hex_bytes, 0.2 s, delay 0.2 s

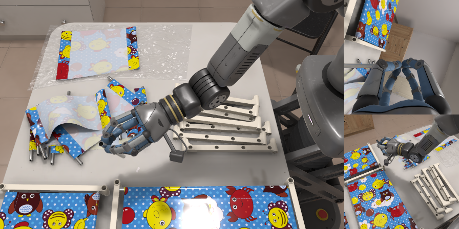R -120 529 297, -87 26 -43, -42 -83 36, 7, tips 0 -9 120, 10 0 121, 0 11 121, -11 0 121. Camera 735, 1 82 58, 100 -1 0

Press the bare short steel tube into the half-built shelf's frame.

8057C089E78A8B08A7FF88007FF80D800800800800800800800800800
